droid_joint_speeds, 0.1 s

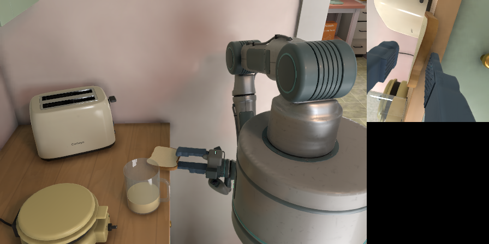R joints 56 101 109 -73 -100 -119, 413 -148 -9, 97 24 0, -1 1 -100, 41. Torso joints 423. Camera 37 704 740, 33 -78 -53, -92 -39 0

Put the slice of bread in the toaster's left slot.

[-0.13, -0.09, 0.04, 0.12, -0.02, 0.08, 0.62, 0.000]
